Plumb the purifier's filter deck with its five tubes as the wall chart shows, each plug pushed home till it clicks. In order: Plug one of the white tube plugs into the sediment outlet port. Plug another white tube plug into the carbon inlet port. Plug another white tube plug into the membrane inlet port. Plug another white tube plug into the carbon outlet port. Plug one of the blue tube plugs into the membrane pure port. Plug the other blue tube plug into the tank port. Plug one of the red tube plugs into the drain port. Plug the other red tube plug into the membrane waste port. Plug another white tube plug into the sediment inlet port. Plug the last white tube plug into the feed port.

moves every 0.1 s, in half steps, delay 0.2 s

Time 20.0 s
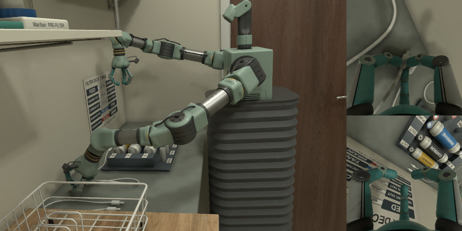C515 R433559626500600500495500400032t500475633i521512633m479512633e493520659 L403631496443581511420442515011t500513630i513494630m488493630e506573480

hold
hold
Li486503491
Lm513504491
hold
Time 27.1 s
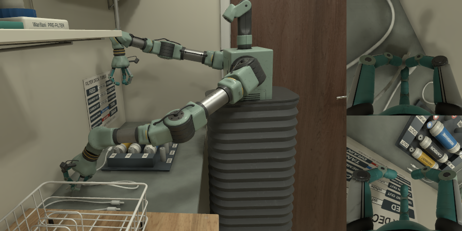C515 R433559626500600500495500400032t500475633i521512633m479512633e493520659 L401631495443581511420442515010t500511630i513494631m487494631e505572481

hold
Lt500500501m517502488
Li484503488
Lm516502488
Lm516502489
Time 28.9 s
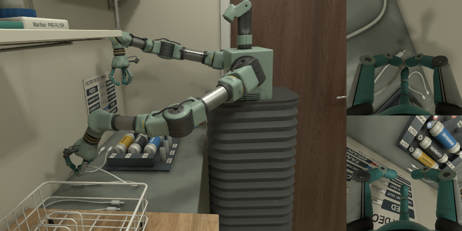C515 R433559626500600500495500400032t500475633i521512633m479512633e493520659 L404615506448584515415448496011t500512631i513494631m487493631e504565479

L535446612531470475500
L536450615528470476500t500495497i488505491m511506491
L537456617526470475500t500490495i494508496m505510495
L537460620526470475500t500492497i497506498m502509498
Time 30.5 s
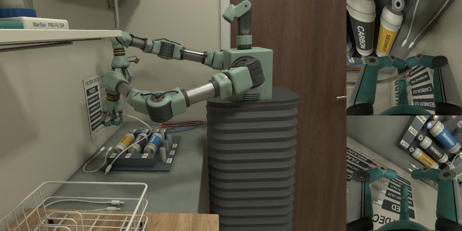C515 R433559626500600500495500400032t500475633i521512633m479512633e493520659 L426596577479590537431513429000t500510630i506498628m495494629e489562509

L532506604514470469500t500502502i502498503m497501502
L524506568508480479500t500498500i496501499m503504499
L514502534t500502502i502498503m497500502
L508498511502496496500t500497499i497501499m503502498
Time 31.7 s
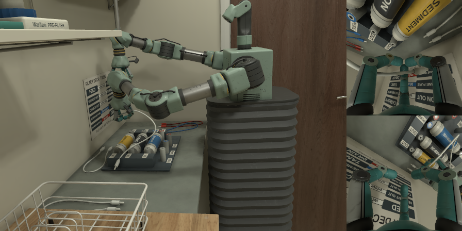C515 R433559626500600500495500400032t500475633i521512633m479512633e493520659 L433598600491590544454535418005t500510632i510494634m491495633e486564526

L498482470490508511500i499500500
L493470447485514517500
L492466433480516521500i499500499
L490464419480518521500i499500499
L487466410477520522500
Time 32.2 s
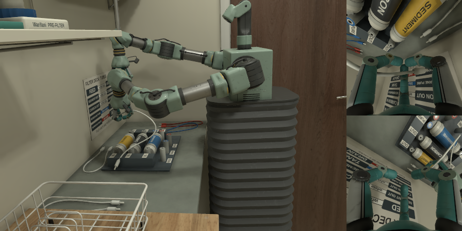C515 R433559626500600500495500400032t500475633i521512633m479512633e493520659 L432596597488591540450530419005t500510632i510494634m491495633e486562524

L485470407478520520500
L486474405479518519500
L486480405480518517500i500501500
L486484403478516516500
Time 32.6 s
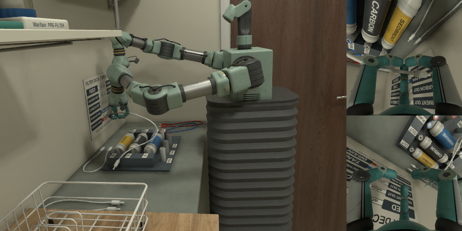C515 R433559626500600500495500400032t500475633i521512633m479512633e493520659 L429591584481593532439514422005t500510632i509494633m491495633e486556514

L486488403478516516500
L485494402478516516500
L485498402479516514500
L485502402480516512500
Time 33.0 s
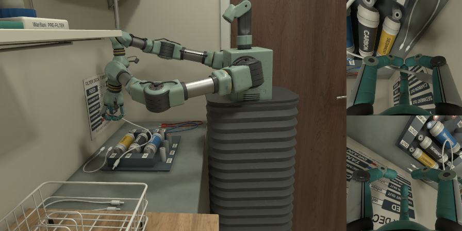C515 R433559626500600500495500400032t500475633i521512633m479512633e493520659 L426589568475594523431500427005t500510632i509495633m491495633e488552505

L485506402480516512500
L484510404480514512500
L486514405478514511500
L485518407478514511500
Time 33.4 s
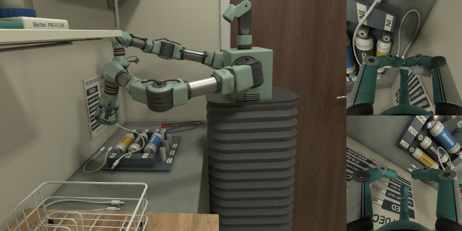C515 R433559626500600500495500400032t500475633i521512633m479512633e493520659 L423590551469594515425486435005t500510632i509495633m491495633e492549493

L485522407479514510500
L485528407479514510500
L486532410479514510500e520520470
L486536412479514510500
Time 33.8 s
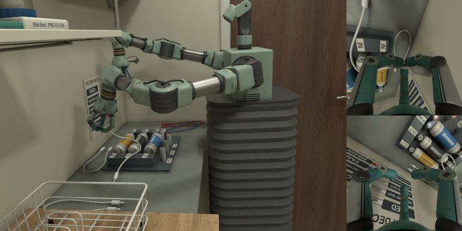C515 R433559626500600500495500400032t500475633i521512633m479512633e493520659 L420593536464593507422474443005t500510632i509495633m491495633e495549486

L486542414479514510500
L486546417480514508500
L487552419480512508500
L487558424480512508500
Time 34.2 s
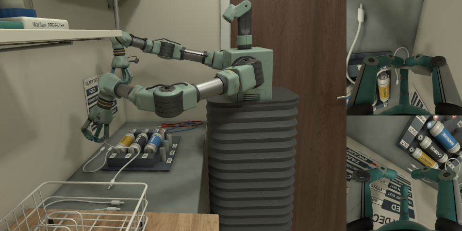C515 R433559626500600500495500400032t500475633i521512633m479512633e493520659 L417599522460592500419465453005t500510632i509495633m491495633e499553481

L487562428480512508500
L487568433478512507500
L488572440479512505500
L487576446481510506500
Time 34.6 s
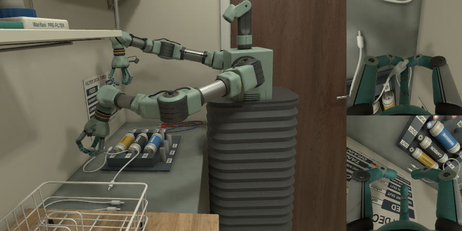C515 R433559626500600500495500400032t500475633i521512633m479512633e493520659 L414607511457590494418458461005t500510632i509495633m491495633e501556478

L490580454484510505500
L490580461487508504500
L492576471
L492568480495502502500
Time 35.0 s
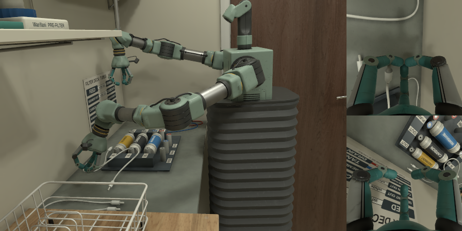C515 R433559626500600500495500400032t500475633i521512633m479512633e493520659 L411619502453588488417452471005t500510632i509495633m491495633e503562478

L495556488
L496546494
L499528497
L500514500
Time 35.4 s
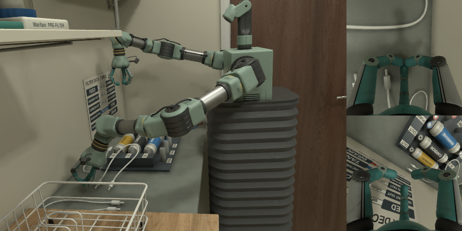C515 R433559626500600500495500400032t500475633i521512633m479512633e493520659 L410631497452587486417450475005t500510632i509495633m491495633e503568480

hold
hold
hold
L506488505501490498500t500504500i503498500m497498500
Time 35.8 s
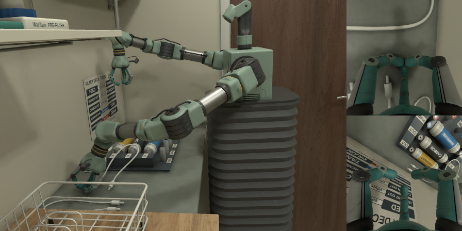C515 R433559626500600500495500400032t500475633i521512633m479512633e493520659 L409635497452587485417450475005t500510632i509495633m491495633e503570482

L510480507501480494500t500513501i511493500m489494500
L514470512503470490500t500513500i511493500m489493500
L520466514503460486500e468460531
L525464517503456486500e463450533
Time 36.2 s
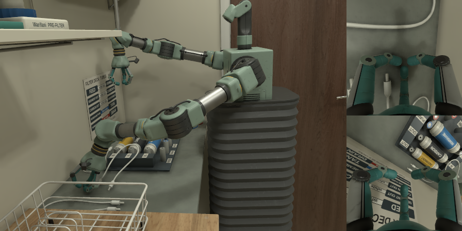C515 R433559626500600500495500400032t500475633i521512633m479512633e493520659 L410634497455588482418452468024t500521633i517490633m483490633e502569483

L527462518501452485500e462448539
L529464517500450487500m499500500e463454542
L533468519498448486500e465456547
L535472520497448487500e466464550
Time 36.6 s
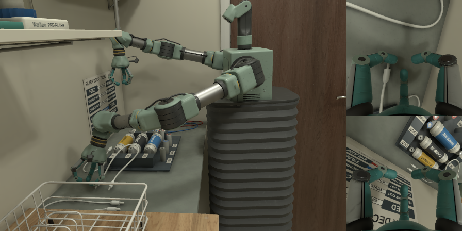C515 R433559626500600500495500400032t500475633i521512633m479512633e493520659 L413629499466591475424458450032t500524632i521488633m479488633e498563486

L535474520496448487500e467468555
L532478521495450488500e471474557
L530484520494452490500e469476561
L529490517493456492500e473488558
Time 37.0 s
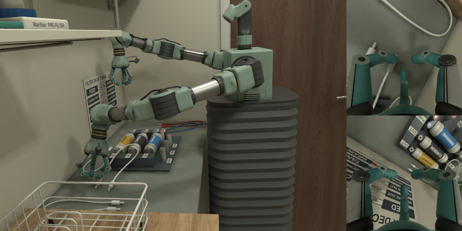C515 R433559626500600500495500400032t500475633i521512633m479512633e493520659 L418626502481592467438462431032t500524632i521488633m479488633e494556491

L524496515492462494500
L521508511494470495500
L519516507495480497500
L513516505496488498500
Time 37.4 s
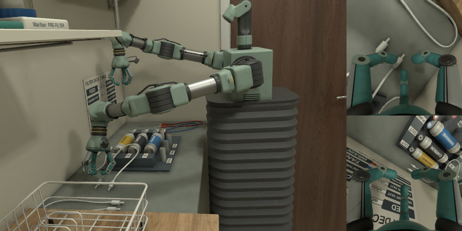C515 R433559626500600500495500400032t500475633i521512633m479512633e493520659 L423625504493591460454462420032t500524632i521488633m479488633e490553498

hold
L506502501
hold
hold
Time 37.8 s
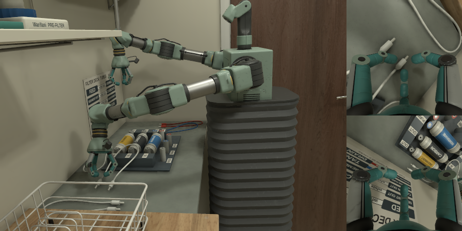C515 R433559626500600500495500400032t500475633i521512633m479512633e493520659 L424627504497591458459461418032t500524632i521488633m479488633e489555502

hold
hold
L504496500
hold
L505498498
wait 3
L504496502
hold
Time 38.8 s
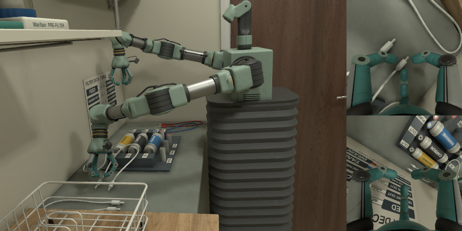C515 R433559626500600500495500400032t500475633i521512633m479512633e493520659 L424628504497591458459461418032t500524632i521488633m479488633e489555501

L499502502t500498500i498501499m502501499
L495514502t500495498i493504496m507504496
L490528502t500498500i497502499m503501499
L491536504497498501500t500495497i493504496m507504496
L495536506t500500501i500500501m500500501
L503532508t500496499i495503498m505503498
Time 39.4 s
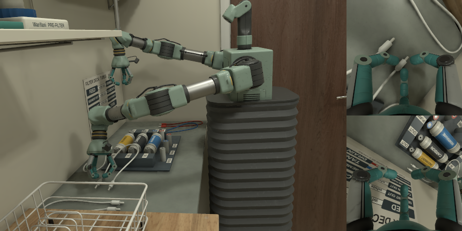C515 R433559626500600500495500400032t500475633i521512633m479512633e493520659 L423630504497591458459461418023t500521631i516490631m483490631e489556503

L505522507t500501502i504498503m497498503
L507514504
Lm496498503
Lm498499501
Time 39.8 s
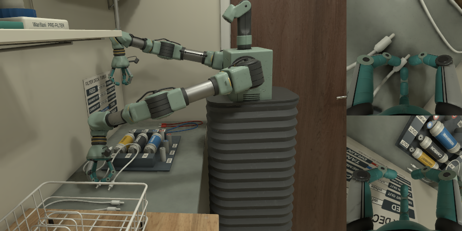C515 R433559626500600500495500400032t500475633i521512633m479512633e493520659 L422636505497590457460460418020t500519632i515491631m485491631e488561508

Lt500501500
hold
Lt500498499i498501499m501500500
Lt500494497i493504496m506503497
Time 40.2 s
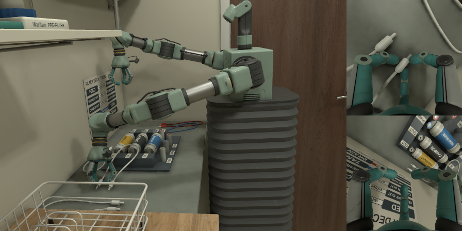C515 R433559626500600500495500400032t500475633i521512633m479512633e493520659 L422636505497590457460460418024t500520632i518490632m484491632e489561508

Lt500490495i488507492m511506493
Lt500490494i487507491m513507491
Lt500503503i502498503m497498503
Lt500501502i498501500m502501500
Lt500498500i492504495m508504495
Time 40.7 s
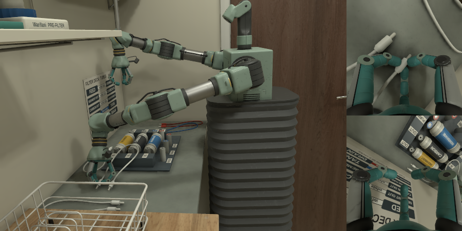C515 R433559626500600500495500400032t500475633i521512633m479512633e493520659 L422636505497590457460460418013t500515629i514493630m487493630e489561508

Lt500492495i486507490m514507490
Li487506491m513506491
Lt500493497
hold
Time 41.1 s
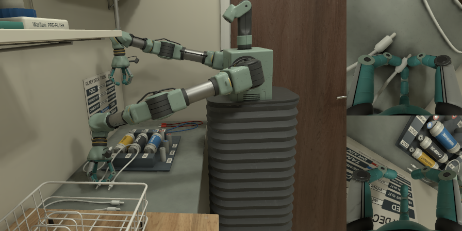C515 R433559626500600500495500400032t500475633i521512633m479512633e493520659 L422636505497590457460459418013t500515630i513493630m487494630e488561508

Lt500496500
Lt500497500m513506490
R504498500
hold
L504496500
L504490500t500498501i487505490m514505490
L504484500
L503478499
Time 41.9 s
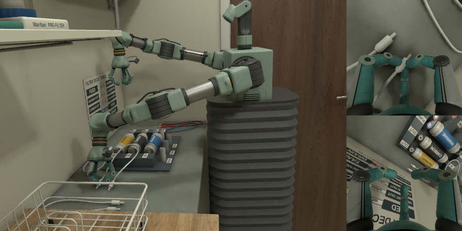C515 R433559626500600500495500400032t500475633i521512633m479512633e493520659 L422636505497590457460459418011t500512628i513494631m487494631e488561508

L503472499i486505490
L503468499
L504472500m514504489
L504480500t500498500i486504489
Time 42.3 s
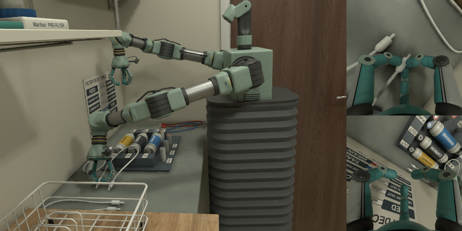C515 R433559626500600500495500400032t500475633i521512633m479512633e493520659 L422634505497590457460460418011t500512629i513494631m488494631e488559507

Li485504489
hold
hold
L505470507t500498501m515504489
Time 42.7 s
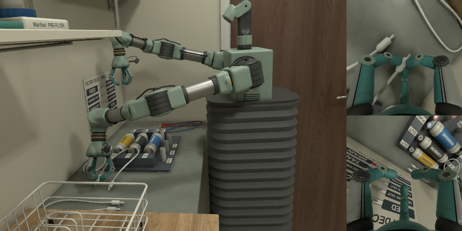C515 R433559626500600500495500400032t500475633i521512633m479512633e493520659 L422631505497590457460460418011t500512629i513494631m488494631e488558506

L507444517504498502500
L510420534512492508500i485504489
L513410554520488513500t500499500
L516412571528484516500m515504488
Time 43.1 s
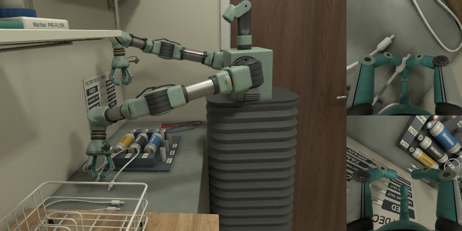C515 R433559626500600500495500400032t500475633i521512633m479512633e493520659 L422627506497591458461460417011t500512629i513494631m488494631e488554504

L517416585530482515500
L518426592530480515500t500499501i484504488
L518434601531480514500
L519442604531480514500
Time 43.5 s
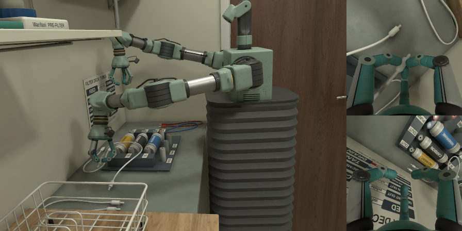C515 R433559626500600500495500400032t500475633i521512633m479512633e493520659 L424615515493595468469468411011t500512629i513494631m488494631e489548499

L520448607532482512500m516504488
L521454609532482512500t500500501
L521460612531482509500
L521466614531482509500
